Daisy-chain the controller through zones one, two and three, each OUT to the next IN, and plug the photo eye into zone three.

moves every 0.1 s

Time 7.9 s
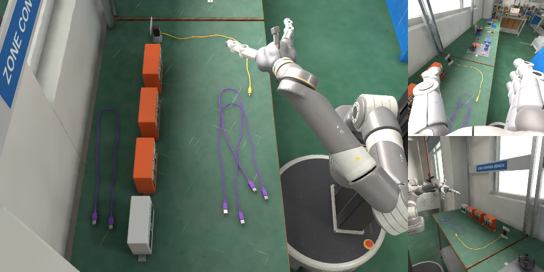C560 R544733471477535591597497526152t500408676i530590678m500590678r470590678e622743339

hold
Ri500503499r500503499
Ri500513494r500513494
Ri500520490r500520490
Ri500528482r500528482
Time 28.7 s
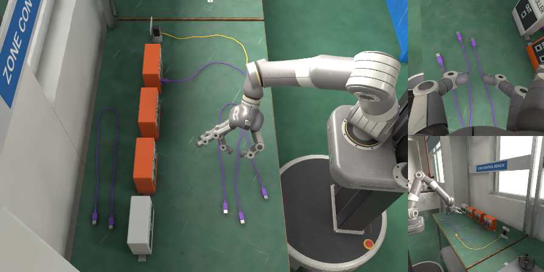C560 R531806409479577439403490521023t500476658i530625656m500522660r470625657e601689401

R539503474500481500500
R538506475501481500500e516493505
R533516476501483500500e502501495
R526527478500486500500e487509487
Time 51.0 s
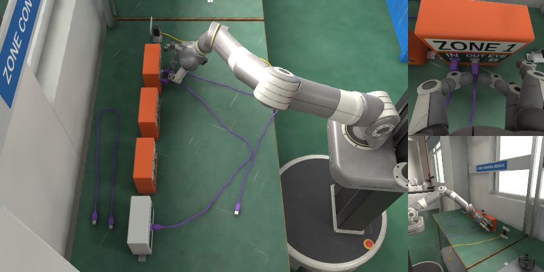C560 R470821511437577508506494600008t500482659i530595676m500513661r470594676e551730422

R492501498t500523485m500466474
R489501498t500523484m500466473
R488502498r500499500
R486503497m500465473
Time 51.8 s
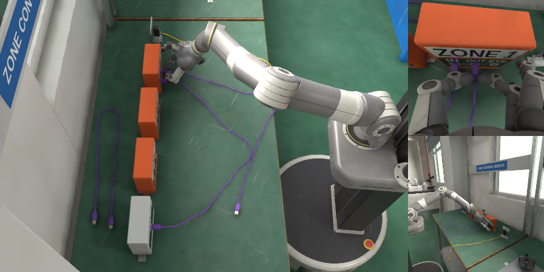C560 R467820511437578508505494600008t500482658i530595676m500514661r470594676e551731423

R491503497t500522486m500466475
R495502498t500521486m500467476
R499501499t500520487m500468477
R502500500m500469478
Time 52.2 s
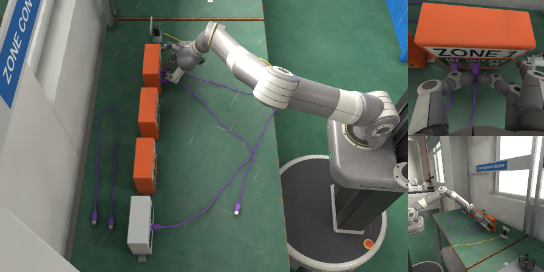C560 R467820511437577508505494600008t500482659i530595676m500513661r470594676e551730423

R502500500500500500500
hold
hold
R502500500t500510494m500483490
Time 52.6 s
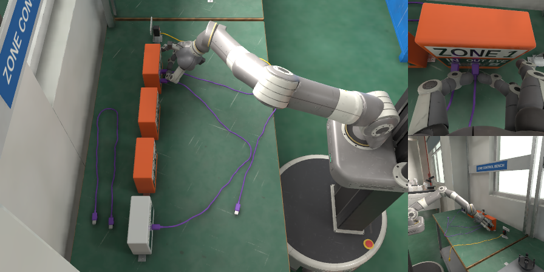C560 R468820511437577507505495600008t500483659i530595676m500513662r470594676e551730423

Rt500500499m500499500
R502500500t500498500m500501500
Rt500497500m500503500
Rt500495500m500505499
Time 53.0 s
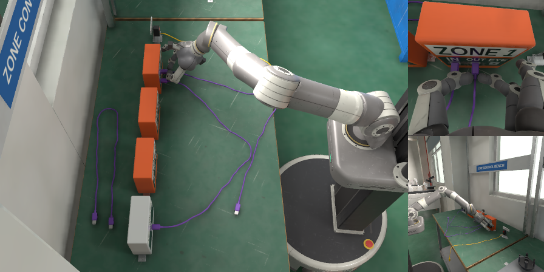C560 R468820511437577508505494600009t500482659i530595676m500514662r470594676e551730423

Rt500492500i500509496m500509499r500509496
Rt500492500i500517491m500507499r500519490
Rt500493499i500520488m500504499r500520489
Ri500519487r500517489
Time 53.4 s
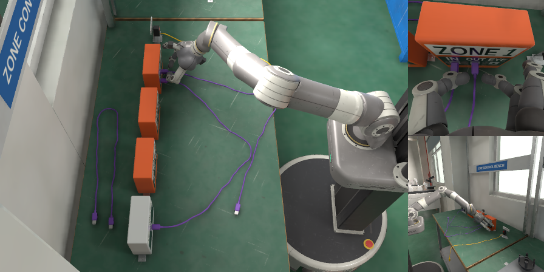C560 R468820511437577508505494600025t500474658i530609669m500522661r470610668e551730423

Rt500500499i500514489r500513490
Rt500503500i500509492r500509492
Ri500505496
Rr500503497
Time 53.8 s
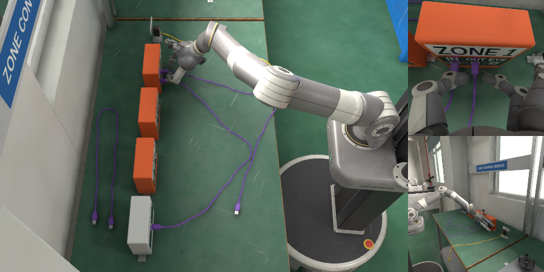C560 R468820511437577508505494600024t500474658i530623658m500522660r470622659e551730423

Rt500502500i500502499
Rt500502500
R503494500t500502500
R510484500
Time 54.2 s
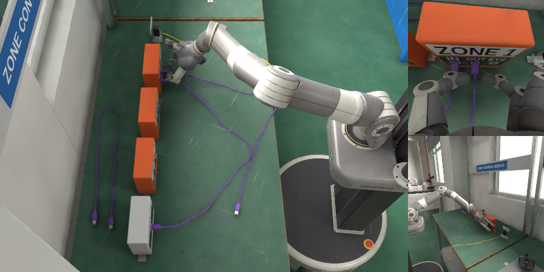C560 R469819511437577508505494600023t500476658i530624658m500522660r470624657e552729423

R516473497501499500500e511481492
R521467492500498500500t500499500e516475489
R523470482500495500500t500499500
R525479470500491499500
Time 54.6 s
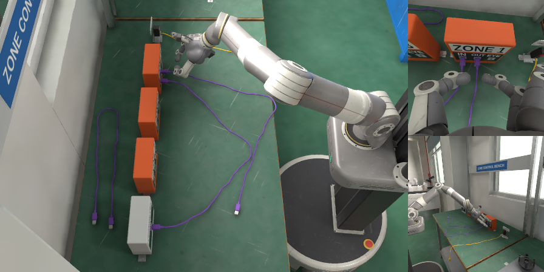C560 R477807507436577506502494600022t500476658i530624658m500522660r470624657e559718418

R524489459500488499500
R521497452500486500500
R519501450500485500500e523479485
R519502450500485499500
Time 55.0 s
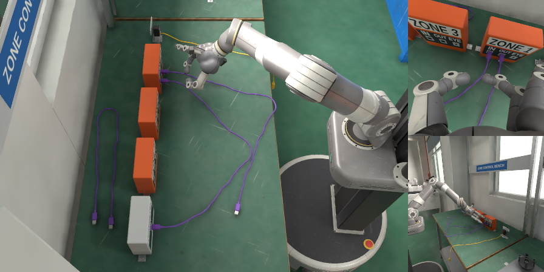C560 R486804490436577496485493599023t500476658i530624658m500522660r470624657e570706412

R520502449500485499500
R520502450500485499500
R520502450500485499500e525483491
R520502449500485500500e525484492
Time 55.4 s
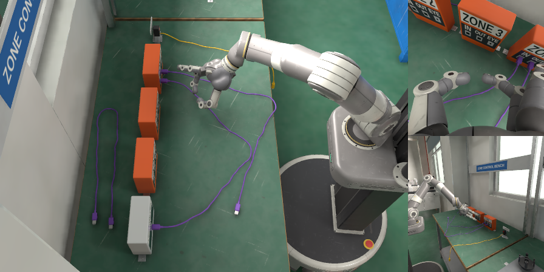C560 R496805465439577482462492592023t500476658i530624658m500522660r470624657e582698407

R520502449500485500500e525485494
R520502450500485499500
R519502450500485499500
R519502450500485500500
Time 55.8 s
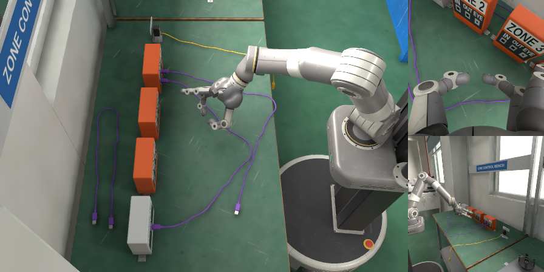C560 R505806442445577469442491581023t500476658i530624658m500522660r470624657e594691404

R520502450500485500500
R520502451499485500500e522491499
R520501451500485500500e520493498
R519501450500485500500
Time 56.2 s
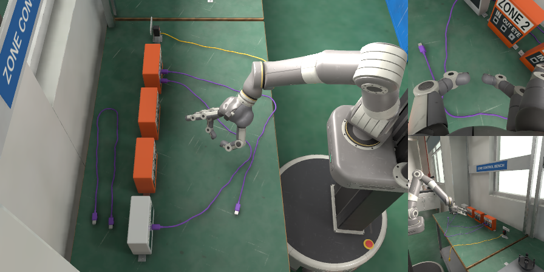C560 R513806423451577459428490568023t500476658i530624658m500522660r470624657e605686404

R520501451500486500500
R520502452500486500500
R520503451500486499500
R519505451500486500500e509499495
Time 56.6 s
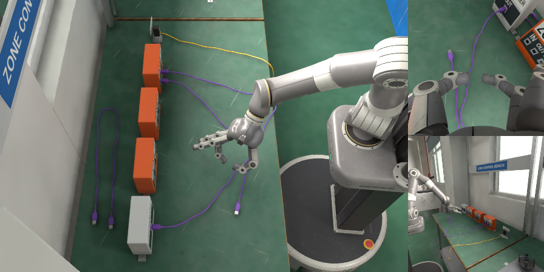C560 R524807398462578449413489548023t500476658i530624658m500522660r470624657e613683405

R517512456499487500500e499505486
R515523464499489500500e487511477
R510529475500492500500e480515473
R506530485500495500500
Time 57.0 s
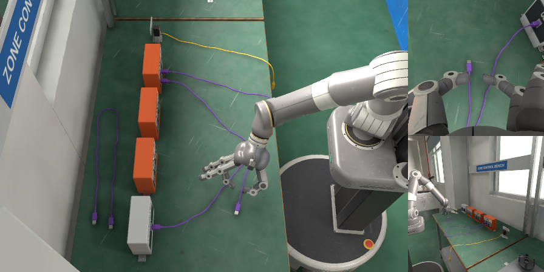C560 R530816381471578444406489533023t500476658i530623658m500522660r470624657e610687396

R503522493
R501510498
hold
hold
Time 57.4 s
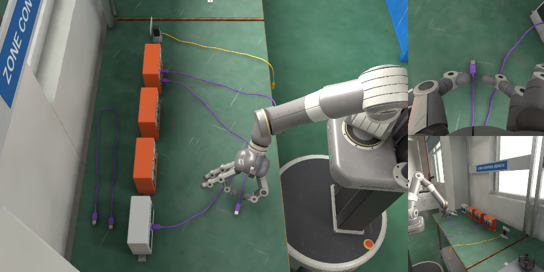C560 R532822379472577443406489531023t500476658i530623658m500522660r470624657e605691392

hold
R498510495
R498519491
R498522492
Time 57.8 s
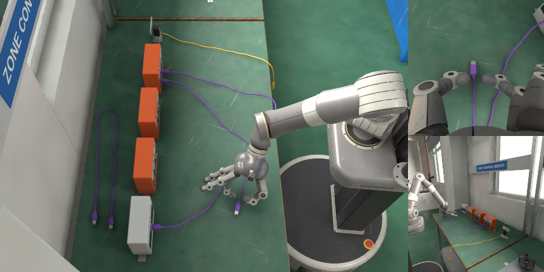C560 R531827377472578443406489531023t500476658i530623658m500522660r470624657e602694388

R499518496499499500500
R500510500
hold
hold
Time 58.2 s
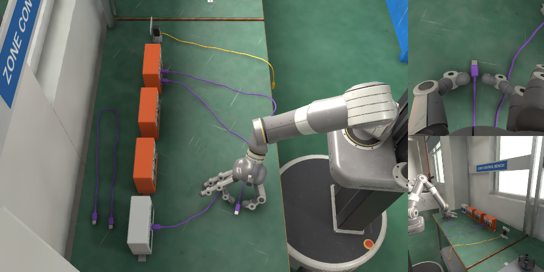C560 R531832376473577442405490531023t500476658i530623658m500522660r470624657e597697385

hold
hold
Rt500505500m500495500
hold
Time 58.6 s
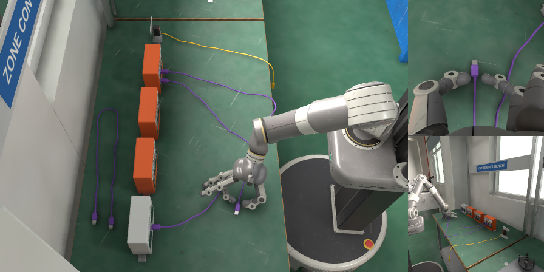C560 R531832376473577442405489531019t500478658i530623658m500520660r470624657e597697385

Rt500505500m500495500
Rt500504500m500495500
Rt500503500m500495500
Rt500503500m500495500
Rt500500499i500501499m500497498
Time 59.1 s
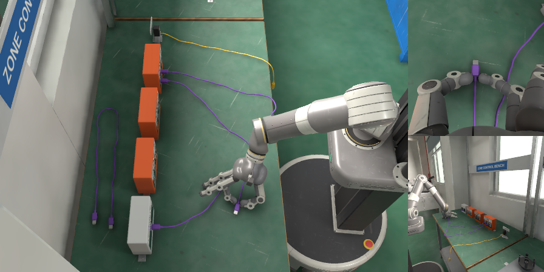C560 R531831376473577442405489531010t500482659i530623658m500515661r470624657e597697385

Rt500501498i500499501m500495497r500496503
Ri500497503r500494505
Rt500504498i500496503m500495498
Ri500495504m500495498r500494505
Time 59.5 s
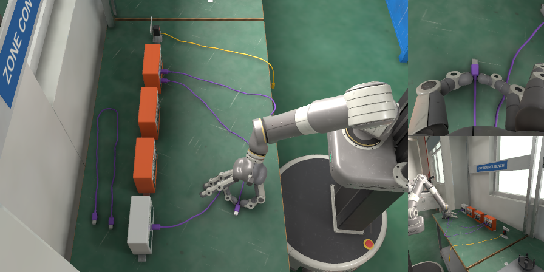C560 R531831376473577442405489531009t500481658i530620661m500513660r470621660e597697385

Rt500505498i500495504m500494497r500493505
Ri500492506m500493497r500492506
R498494499t500506497i500494504m500492496
R495482497500501499500i500497502m500491496
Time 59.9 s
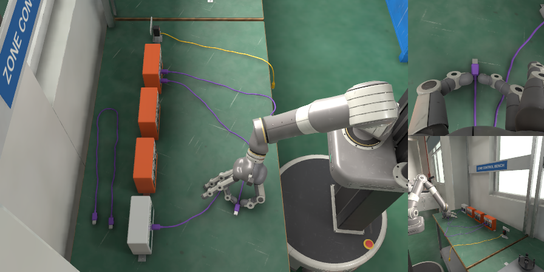C560 R530830376472577443406489531009t500482658i530613667m500514660r470616664e598697386

R490472497500503499500t500507497i500499501m500490495r500495504e521485510
R485467499500508500500t500507496i500497501m500489494r500496503e525484511
R481473502500512500500t500508496i500497502m500488494r500496503e521488508
R480486506500516500500m500487493r500496503e513496500
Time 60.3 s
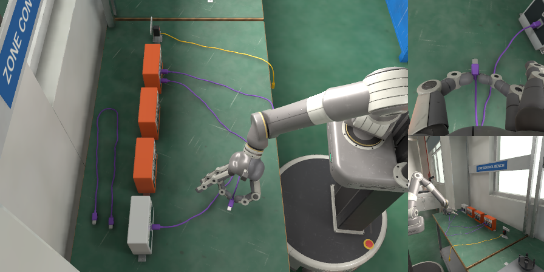C560 R524818376467577446409490541009t500482658i530609668m500514660r470610668e608690390

R480496509500518500500t500509495i500496502r500496503e508501493
R481499509500518500500m500486492
R481500510500519500500t500510495i500496502m500485492r500499500
R481500510500519500500t500510494m500484491r500501499
